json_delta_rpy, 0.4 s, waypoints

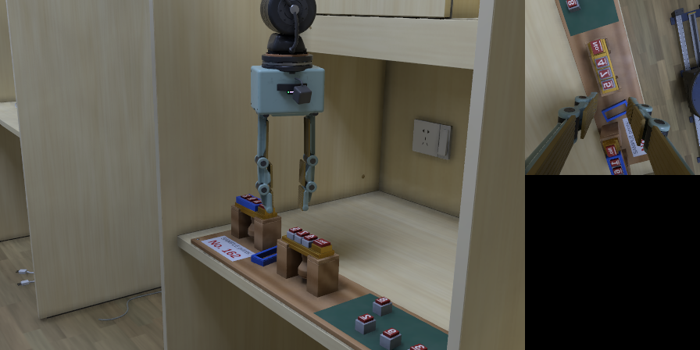R 736 -317 907, 0 -1 -100, -92 40 -1, 53. Camera 81 -1208 1258, 54 80 -27, 83 -56 0

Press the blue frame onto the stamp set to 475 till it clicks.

{"arm": {"position": {"x": -1.8, "y": 36.3, "z": -9.1}, "rotation": {"roll": 0.5, "pitch": 0.1, "yaw": -36.2}}}
